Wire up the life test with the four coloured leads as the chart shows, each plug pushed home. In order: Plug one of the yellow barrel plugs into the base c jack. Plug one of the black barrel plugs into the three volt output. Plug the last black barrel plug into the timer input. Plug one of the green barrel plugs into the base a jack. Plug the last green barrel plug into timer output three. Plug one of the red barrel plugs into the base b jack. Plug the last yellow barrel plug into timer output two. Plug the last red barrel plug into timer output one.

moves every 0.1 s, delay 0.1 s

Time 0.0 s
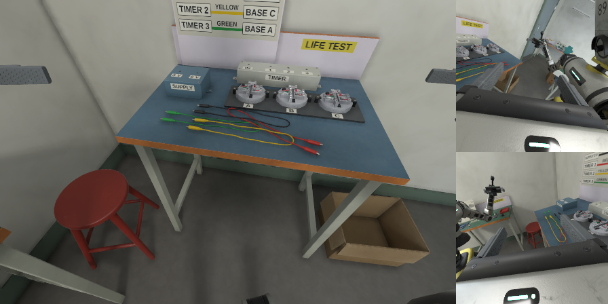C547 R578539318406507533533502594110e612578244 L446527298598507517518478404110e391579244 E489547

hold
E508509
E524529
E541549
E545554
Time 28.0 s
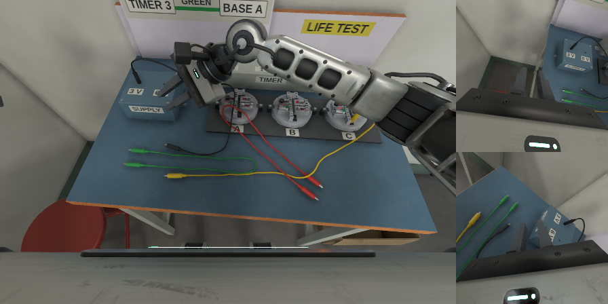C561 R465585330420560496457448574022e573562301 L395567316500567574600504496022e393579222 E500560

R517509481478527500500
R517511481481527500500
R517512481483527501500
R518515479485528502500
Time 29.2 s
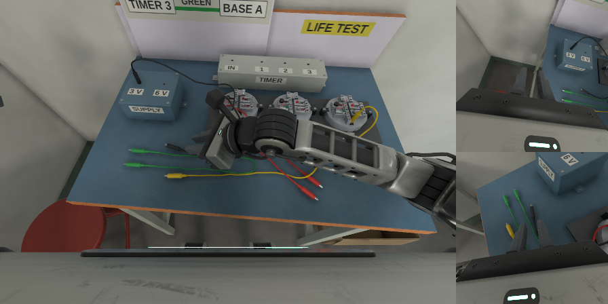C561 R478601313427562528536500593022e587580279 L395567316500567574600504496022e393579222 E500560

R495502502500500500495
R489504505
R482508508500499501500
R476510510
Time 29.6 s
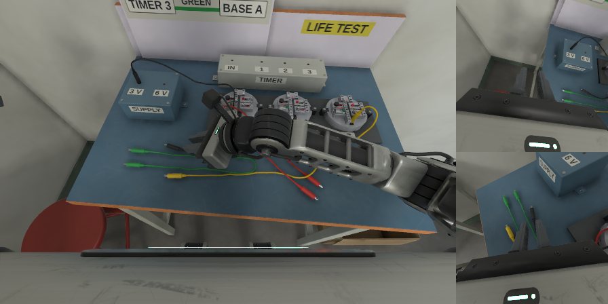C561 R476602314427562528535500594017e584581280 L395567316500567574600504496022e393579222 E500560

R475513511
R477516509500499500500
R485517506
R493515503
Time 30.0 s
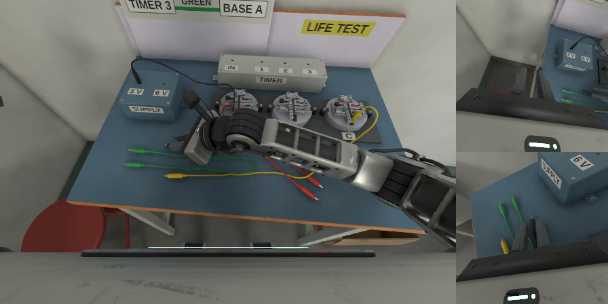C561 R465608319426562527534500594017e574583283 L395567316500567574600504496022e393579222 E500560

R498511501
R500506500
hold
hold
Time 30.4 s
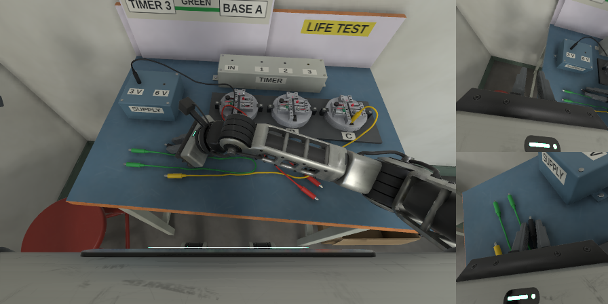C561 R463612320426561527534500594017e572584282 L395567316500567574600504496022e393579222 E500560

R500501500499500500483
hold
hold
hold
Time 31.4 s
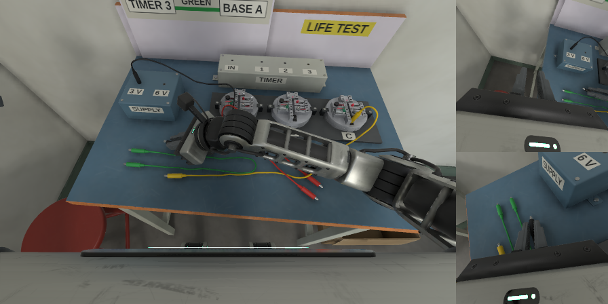C561 R464608320426562528533497594010e572584283 L395567316500567574600504496022e393579222 E500560

R520471528524489485500
R523481533528487481500
R524486535529486478500
R523488533527485476500e508464522
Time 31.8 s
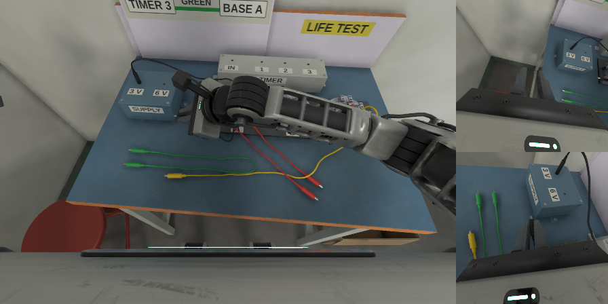C561 R473596333437566541511455589010e577572293 L395567316500567574600504496022e393579222 E500560

R522490532525485475500e505462521
R520490531523484474500e502466517
R520491531521484472500e498467515
R519491530519483470500
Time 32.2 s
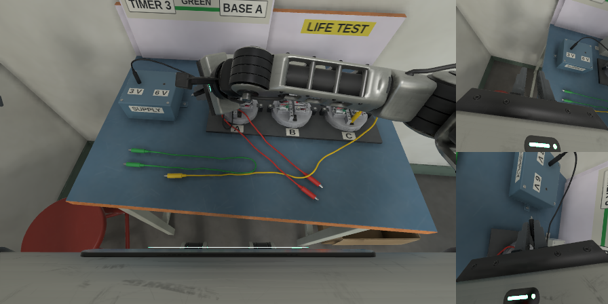C561 R482591347452570553468430563010e579556302 L395567316500567574600504496022e393579222 E500560

R518492530516482469500
R517492530514481469500
R518492531512481469500
R519493533509481468500
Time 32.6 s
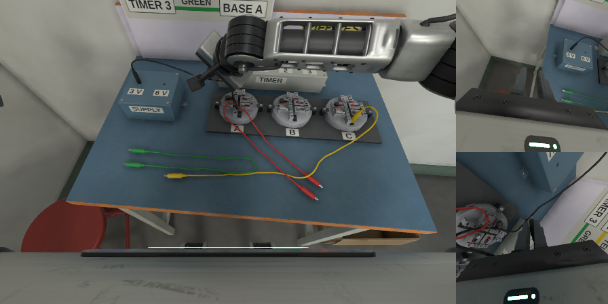C561 R490588361471574560423444531010e576541308 L395567316500567574600505496022e393579222 E500560

R520494536507480468500
R521495538505479469500
R519498537502483474500
R516501533501487481500
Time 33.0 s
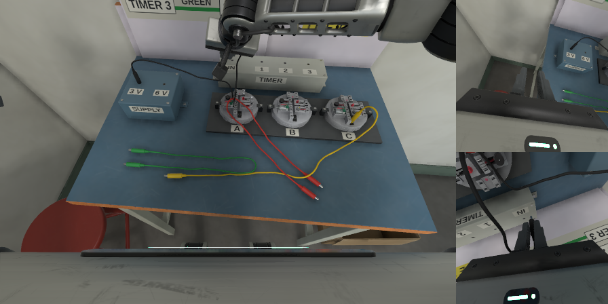C561 R500586377489578561401486500010e569529311 L395567316500567574600505496022e393579222 E500560

R509505525501492489500
R504508517
R500507509
R500504504500500500500
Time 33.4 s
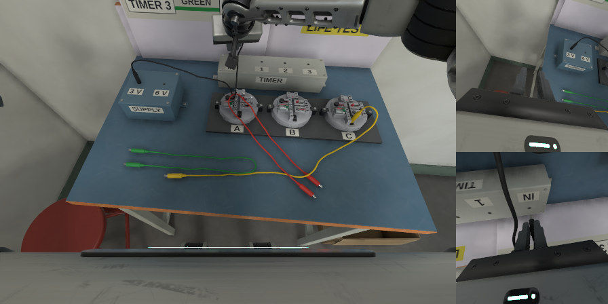C561 R503588387494579561400500491010e563529311 L395567316500567574600504496022e393579222 E500560

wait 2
R499500500
hold
R500501500
R501505499502500500500
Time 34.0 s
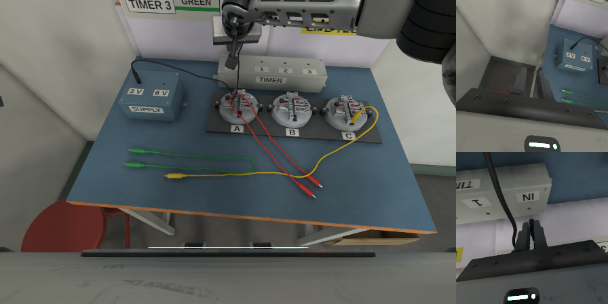C561 R503589388494579561400500491010e562530312 L395567316500567574600504496022e393579222 E500560

R501509499503500500500
R500510499
R500509500
R500509500
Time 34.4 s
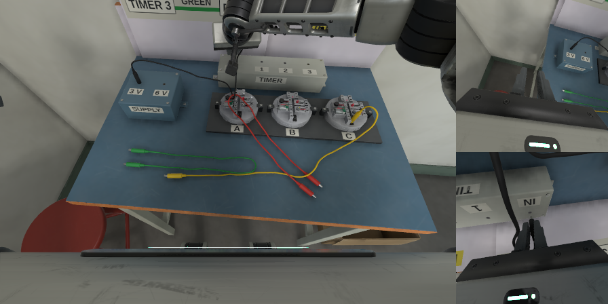C561 R503592388494578563400500491010e562531311 L395567316500567574600504496022e393579222 E500560

R500509499
R500509499499500500500
R500512499498500500500
R501514499497500499500
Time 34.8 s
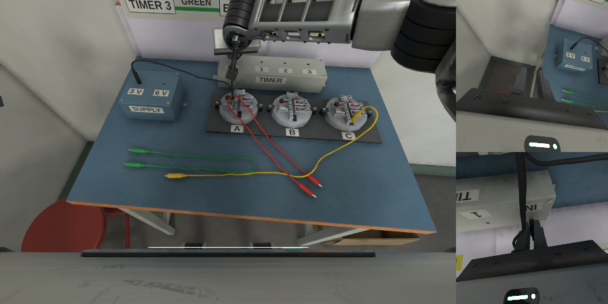C560 R503595388494577563400500491010e562533312 L395567316500567574600504496022e393579222 E500560

R501516498
R501516498
R501512498497500500500
hold
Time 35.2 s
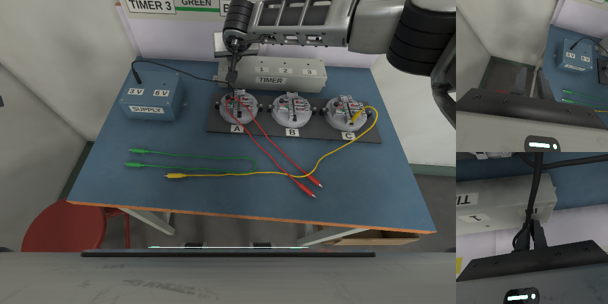C560 R503597388494577563400500491010e561534312 L395567316500567575600504496022e393580222 E500560

hold
R500507499498500500500
R500503500499500500500
R500500500500500500500
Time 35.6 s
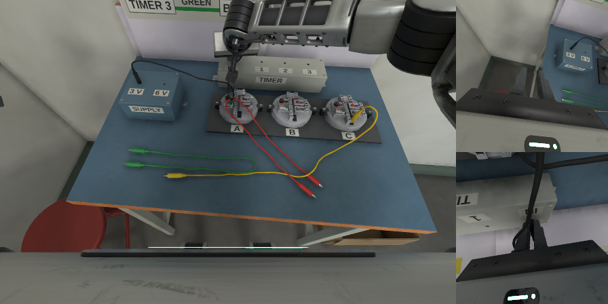C560 R503596388494577563400500491010e561534312 L395567316500567574600504496022e393580222 E500560

R500498501
hold
hold
R499498501501500500512
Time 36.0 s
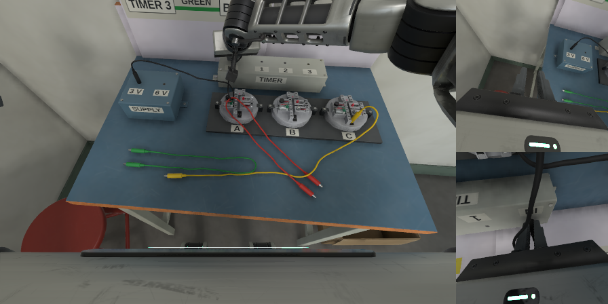C561 R503596388494578563400500491010e562534311 L395567316500567574600504496022e393579222 E500560

hold
hold
hold
R501497496
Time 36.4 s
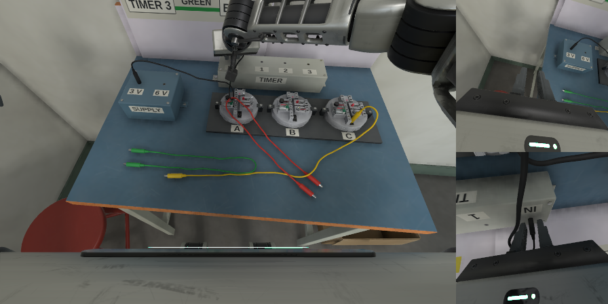C561 R503596388494577563400500491022e561533311 L395567316500567574600504496022e393579222 E500560

R502491491
R497486481500502505500
R489484466499506513500
R482487456497511522500
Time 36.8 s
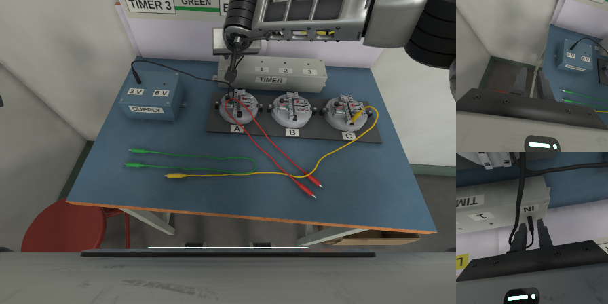C561 R502591381491577564400494493022e565531311 L395567316500567574600504496022e393579222 E500560

R476495453495515530500
R473501454492517534500
R474502458488517535500
R475503462484516534500
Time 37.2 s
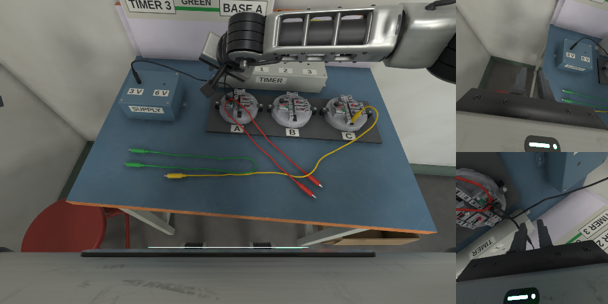C561 R491589361470574561415451518022e575536309 L395567316500567574600504496022e393579222 E500560

R476504464481516533500
R477503465479515532500
R478503466476514530500
R478504466473513527500
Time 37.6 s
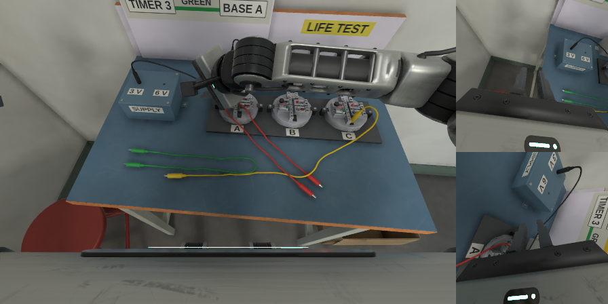C561 R481590345447570549455428553022e580550304 L395567316500567574600504496022e393579222 E500560

R478504466470513524500
R477505465468512522500
R476506464466511519500
R475508463466510516500
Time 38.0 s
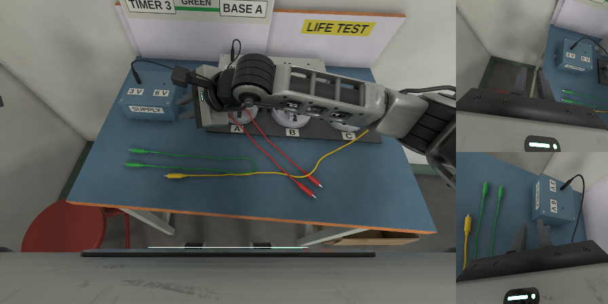C561 R471592330430566528492453588022e579563298 L395567316500567574600504496022e393579222 E500560

R474510463467509512500
R476514470474507508500
R482518483484504504500
R489516493492502502500
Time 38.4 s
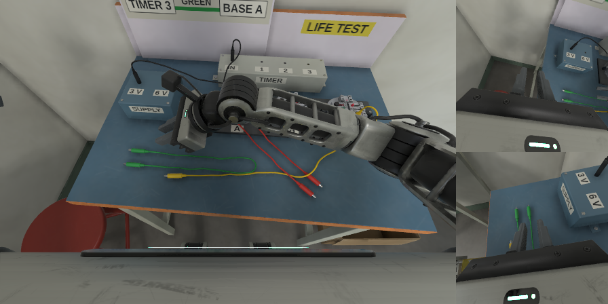C561 R460597315422562509508496600022e573573293 L395567316500567574600504496022e393579222 E500560

R494510499
R498505500
hold
hold
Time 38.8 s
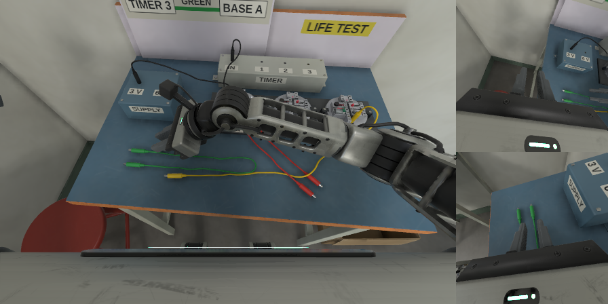C561 R457601315421561507510500600022e570576292 L395567316500567574600504496022e393579222 E500560

hold
R493503501
R484507502
R474512502500499500500
R470517503
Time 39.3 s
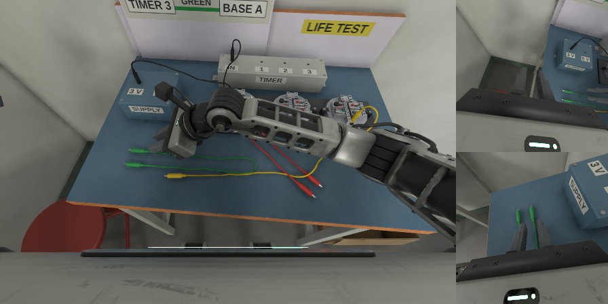C561 R454603315421561507509500600022e566577292 L395567316500567574600504496022e393579222 E500560

R477520502
R487519501
R495513501
R498507500
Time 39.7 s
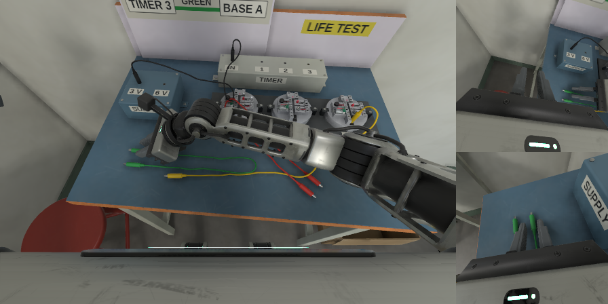C561 R444611316421561507509500600022e556579291 L395567316500567574600504496022e393579222 E500560

R500503500
hold
R500501500500500499478
hold
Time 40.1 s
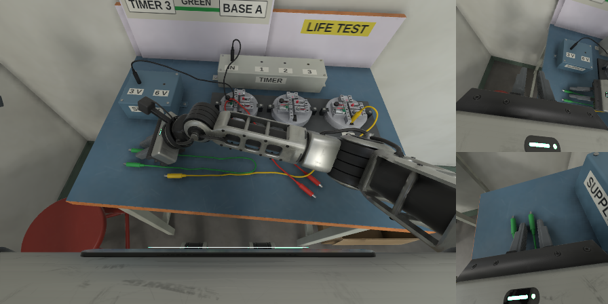C561 R444612316421561507509500600022e556579291 L395567316500567574600505496022e393579222 E500560

hold
hold
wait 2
R500494500
R502485500502499500500
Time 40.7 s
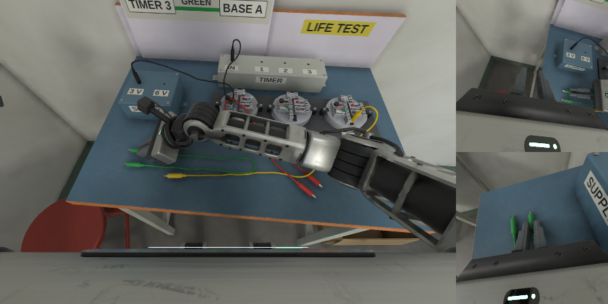C561 R444612316422562507509500600009e556579291 L395567316500567574600504496022e393579222 E500560

R509472504510496498500
R519467508520494495500
R530473510527491492500e527478515
R538483512531488489500
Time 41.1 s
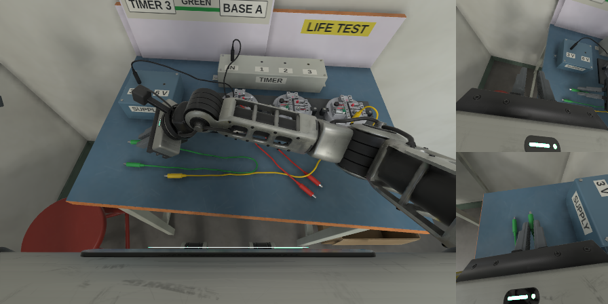C561 R448602318424563513503484599009e560575295 L395567316500567574600504496022e393579222 E500560

R538489513532487486500
R535492512532487484500
R533492511530486481500
R532492511528486479500
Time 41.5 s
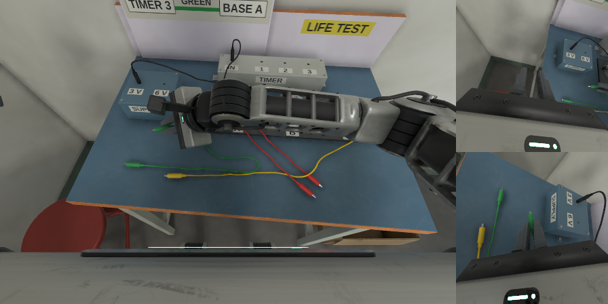C561 R465596323433567532478441578009e573564299 L395567316500567574600504496022e393579222 E500560

R530493510526485478500
R529494509525484476500
R529494509523484474500
R529494509520484473500
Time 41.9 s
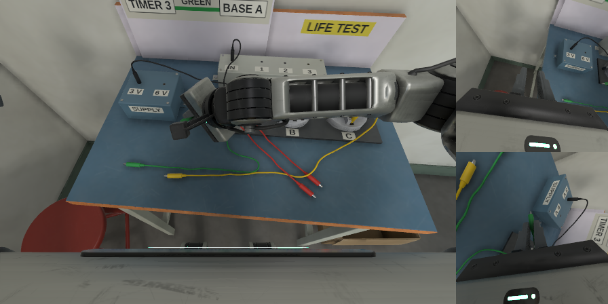C561 R478593327447571547441430539009e579552303 L395567316500567574600504496022e393579222 E500560

R529495509517483472500e502462508
R530496510516483470500
R532497511513482469500
R534499513510482470500
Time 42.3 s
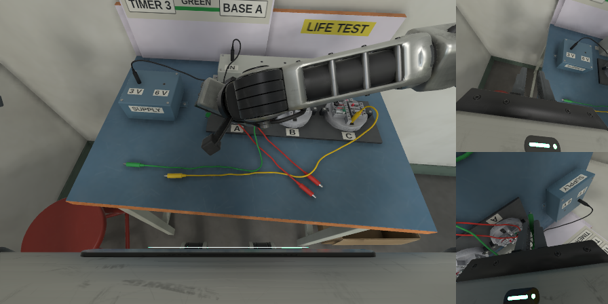C561 R492590332466575557410457502009e581536307 L395567316500567574600504496022e393579222 E500560

R534501515507484474500
R530504515505487480500
R517508515503493488500
R506510513
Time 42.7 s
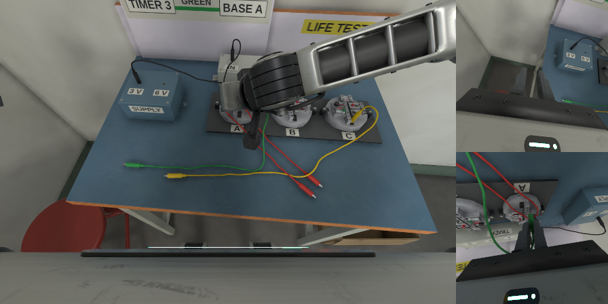C561 R506591338482578560403496475009e585524306 L395567316500567574600504496022e393579222 E500560

R500508508500499499500
R499504504
hold
hold
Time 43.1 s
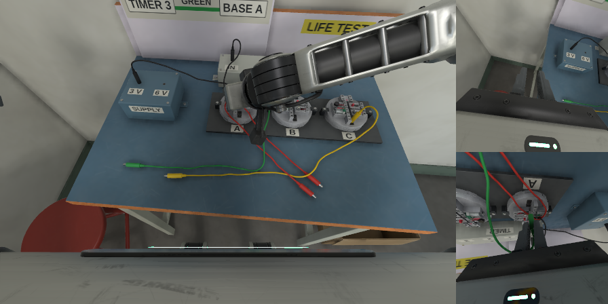C561 R508594342484578560404501473009e584525306 L395567316500567574600504496022e393579222 E500560

hold
R500505499
R500510499501500501500
R500511499
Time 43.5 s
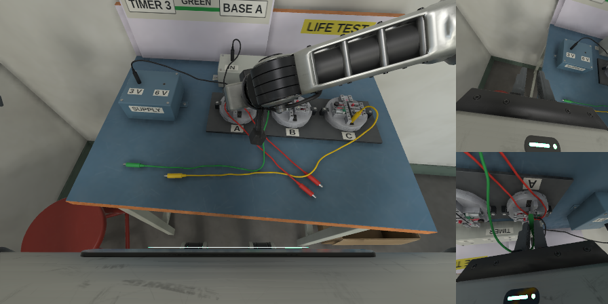C561 R508595342484578560404501473010e584526306 L395567316500567574600504496022e393579222 E500560

R500509499
R500508499
R500508500
R500508500499501500500
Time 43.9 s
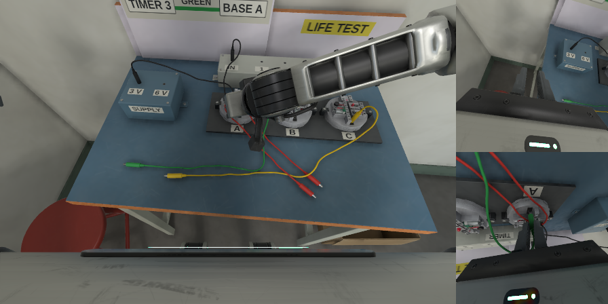C561 R508599341483578561404500473010e584529306 L395567316500567574600504496022e393579222 E500560

R501510499
R501512499498500500500
R501514498
R501513498497500499500
